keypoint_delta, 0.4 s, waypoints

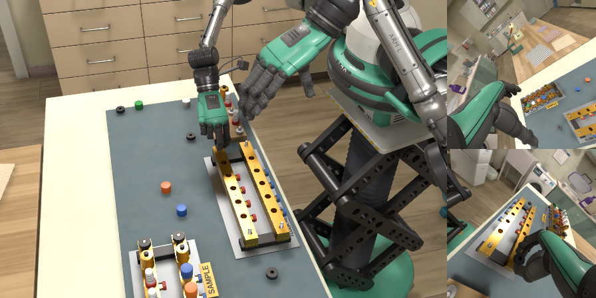R -14 855 1043, 1 100 1, 24 1 -97, 20, tips 15 29 124, 24 64 125, 6 64 125, -10 43 56, -22 42 51. L 87 474 687, 0 100 0, 94 0 34, 96, tips 15 12 123, 21 -106 124, 4 -106 125, -13 -107 122, -28 -104 102. Base. Camera 945, 0 65 76, 100 0 0

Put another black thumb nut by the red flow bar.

R500509500503499486496499515t501513497i499492498m500495498r500499500l500500500 B500500500
